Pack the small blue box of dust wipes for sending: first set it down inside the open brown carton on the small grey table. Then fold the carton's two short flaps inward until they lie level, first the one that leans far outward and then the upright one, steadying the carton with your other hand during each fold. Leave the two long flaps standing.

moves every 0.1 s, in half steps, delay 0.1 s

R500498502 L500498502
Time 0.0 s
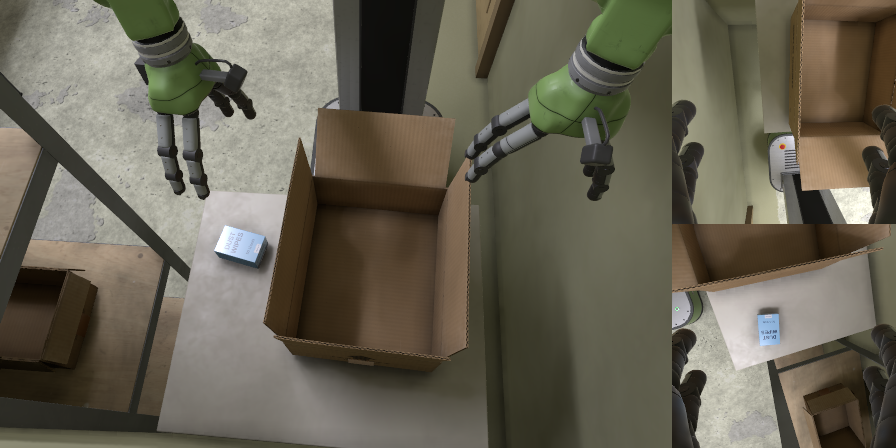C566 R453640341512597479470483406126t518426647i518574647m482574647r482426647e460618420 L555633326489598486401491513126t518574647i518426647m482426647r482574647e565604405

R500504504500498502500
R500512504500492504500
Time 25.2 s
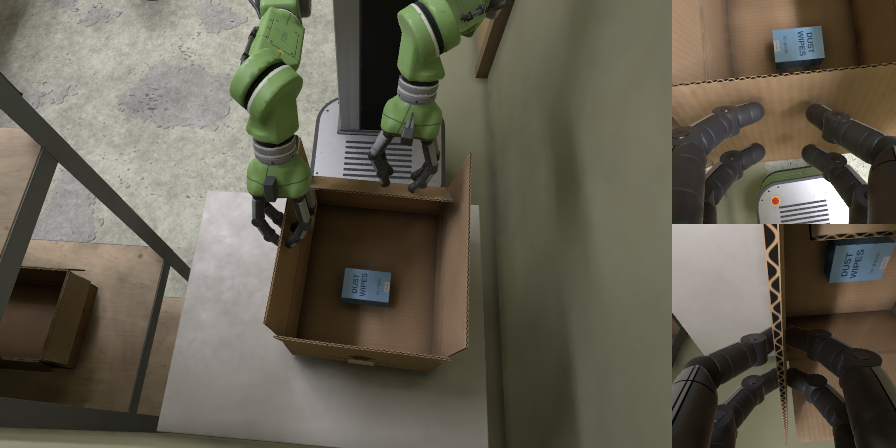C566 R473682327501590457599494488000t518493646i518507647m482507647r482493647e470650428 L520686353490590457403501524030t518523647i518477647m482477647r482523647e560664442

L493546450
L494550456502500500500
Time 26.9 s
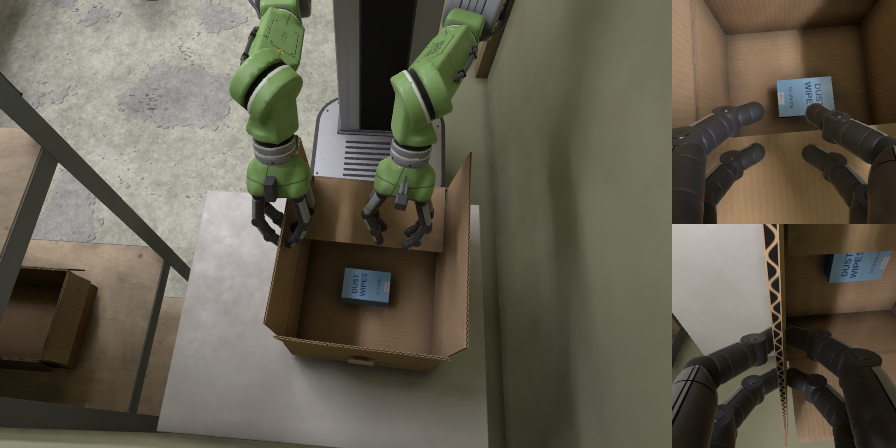C566 R473682327501590457599494488000t518493646i518507647m482507647r482493647e470650428 L517693331490588454403500523030t518523647i518477647m482477647r482523647e554661426

L488436415478498505500
L488436413478498505500
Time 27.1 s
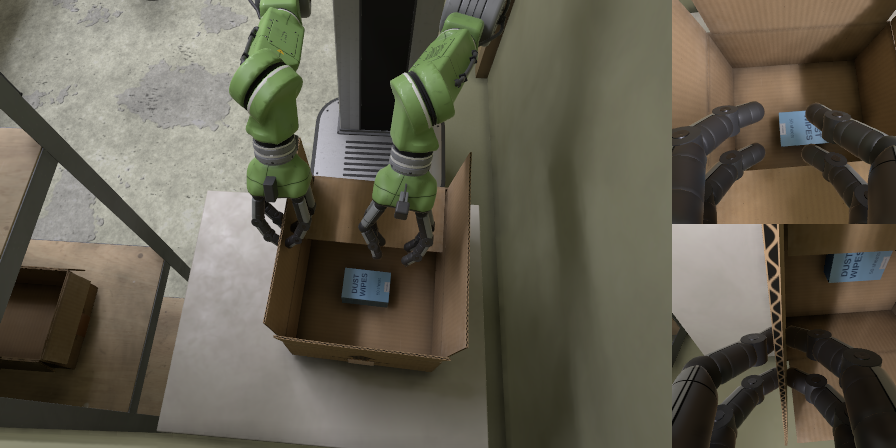C566 R473682327501590457599494488000t518493646i518507647m482507647r482493647e470650428 L516684319489584446402500521030t518523647i518477647m482477647r482523647e552659421

L488434413478498505500
L490438413478498505500
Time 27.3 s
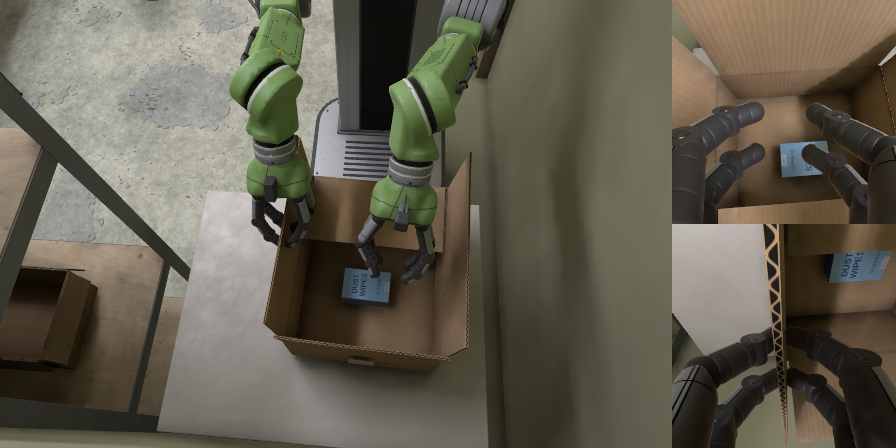C566 R473682327501590457599494488000t518493646i518507647m482507647r482493647e470650428 L514677309488579440402500521030t518523647i518477647m482477647r482523647e550655415

L488444413478498505500
L489454409482498505500
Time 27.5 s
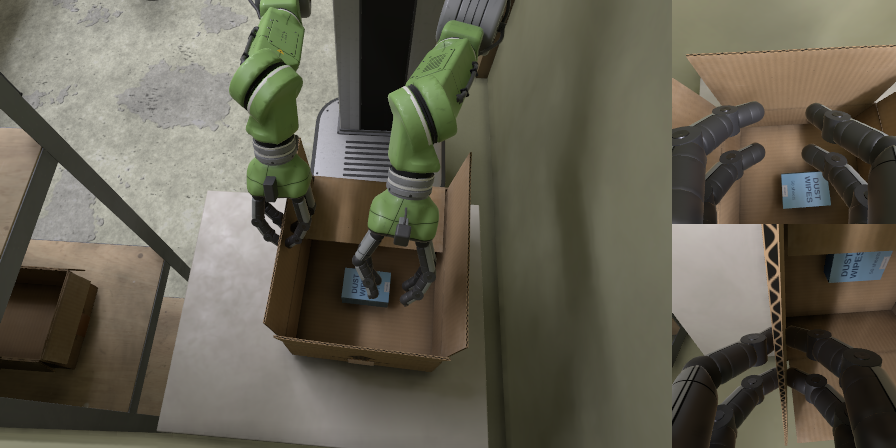C566 R473682327501590457599494488000t518493646i518507647m482507647r482493647e470650428 L513670299487574434402501520030t518523647i518477647m482477647r482523647e549651409

L487472403488498503500
L487490401492500504500
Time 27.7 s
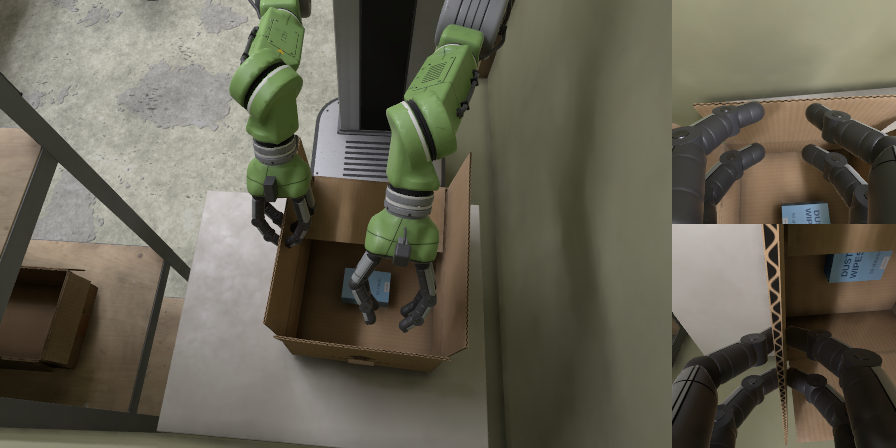C566 R473682327501590457599494488000t518493646i518507647m482507647r482493647e470650428 L512666288487570430402500519030t518523647i518477647m482477647r482523647e547647403

L489504407
L492514421
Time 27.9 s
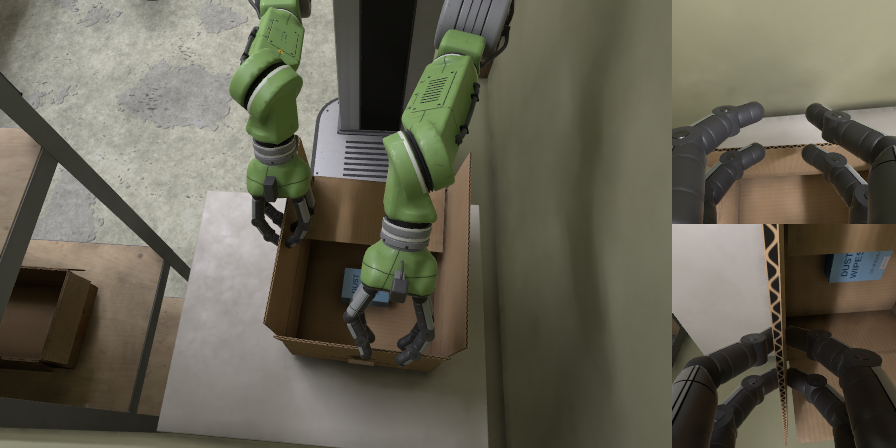C566 R473682327501590457599494488000t518493646i518507647m482507647r482493647e470650428 L510666280486569429402500519030t518523647i518477647m482477647r482523647e545639395

L496524454
L501532486
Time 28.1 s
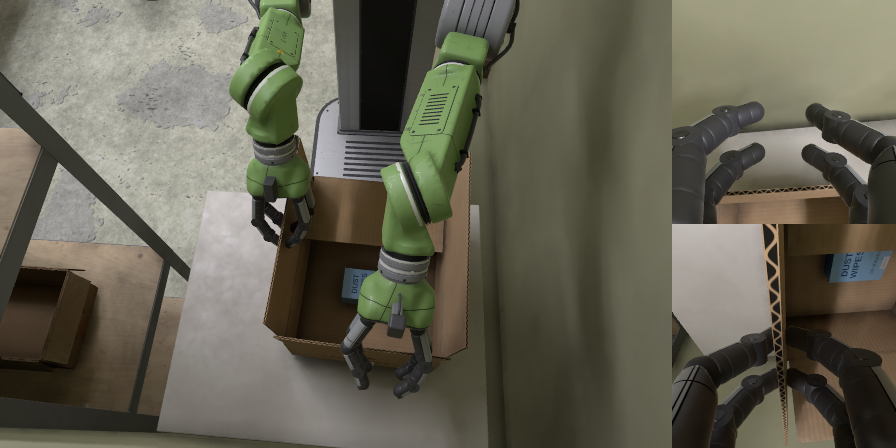C566 R473682327501590457599494488000t518493646i518507647m482507647r482493647e470650428 L509668269486569429402500519030t518523647i518477647m482477647r482523647e544631388

L503532516
L506524538
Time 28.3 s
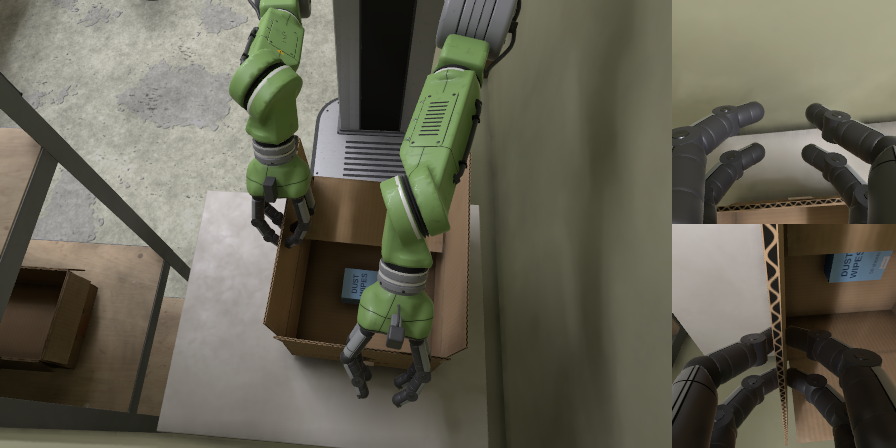C566 R473682327501590457599494488000t518493646i518507646m482507647r482493647e470650428 L509672268486568428402500519030t518523647i518477647m482477647r482523647e543629386

L509518559502500498500
L510512571504500498500
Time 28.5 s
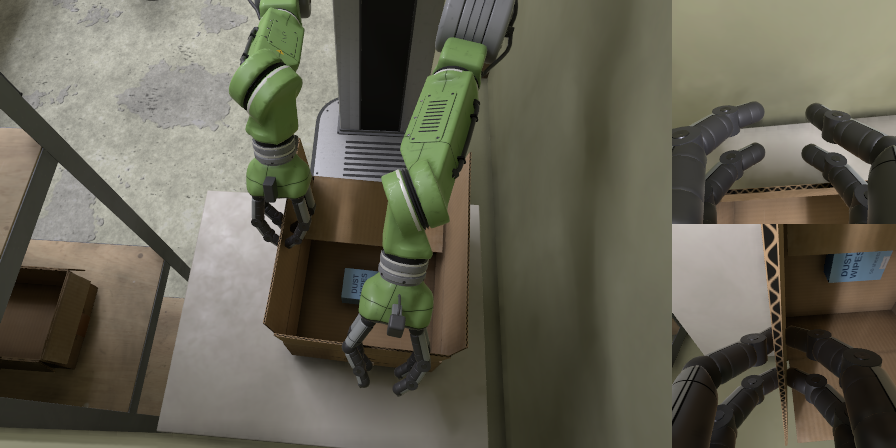C566 R473682327501590457599494488000t518493646i518507646m482507647r482493647e470650428 L510674273486568428402500519030t518523647i518477647m482477647r482523647e544634390

L508518577508500498500
L508528573514502497500
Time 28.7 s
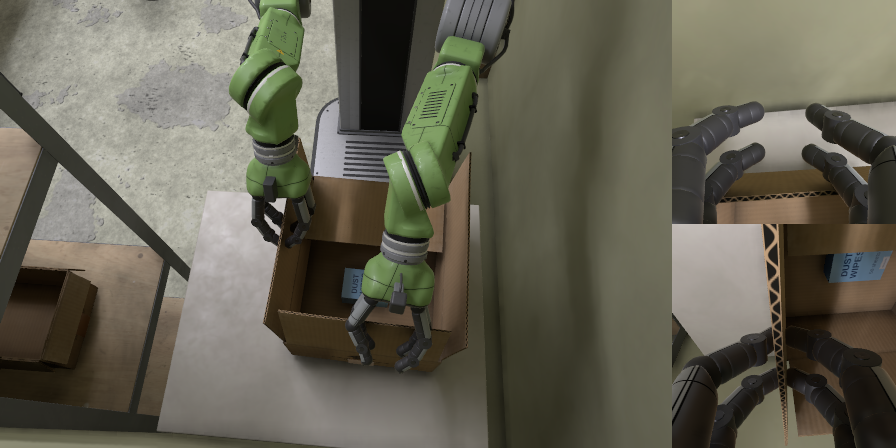C566 R473682327501590457599494488000t518493646i518507647m482507647r482493647e470650428 L511675279486569429402500519030t518523647i518477647m482477647r482523647e546641396

L509536567516502497500
L507544562518500495500
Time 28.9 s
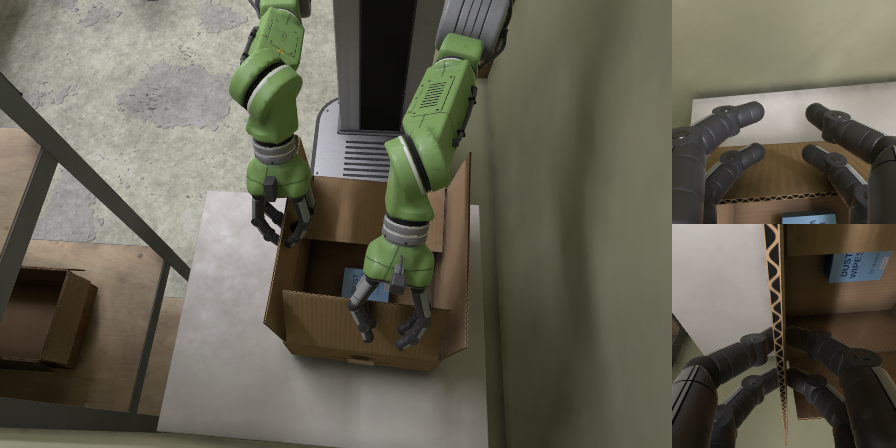C566 R473682327501590457599494488000t518493646i518507646m482507647r482493647e470650428 L512679289486574434402500520030t518523647i518477647m482477647r482523647e547646401

L507552556520500495500
L506558548522500495500
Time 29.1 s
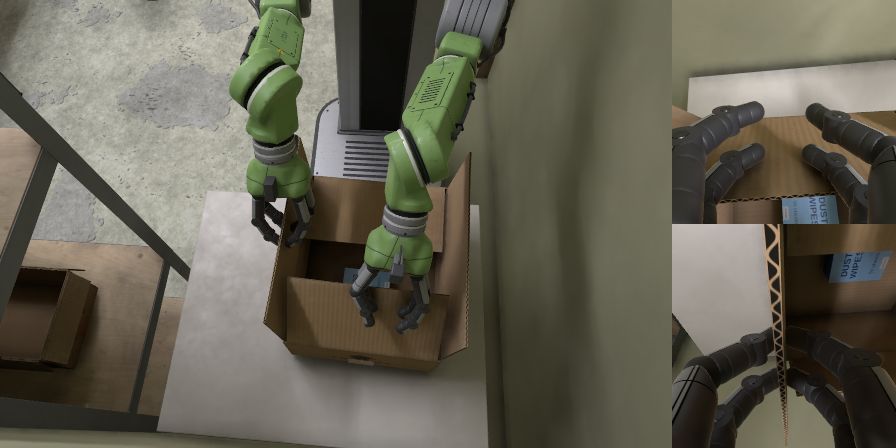C566 R473682327501590457599494488000t518493646i518507646m482507647r482493647e470650428 L512684295488578439402500520030t518523647i518477647m482477647r482523647e548649404

L504562536520500495500
L503562526516500497500
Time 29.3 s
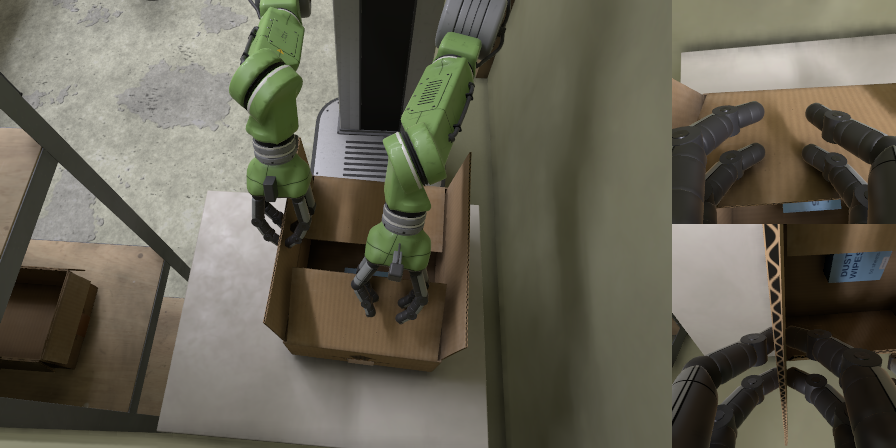C566 R473682327501590457599494488000t518493646i518507646m482507647r482493647e470650428 L513691300489583445402500520030t518523647i518477647m482477647r482523647e548650406

L503550518510500499500
L501536510
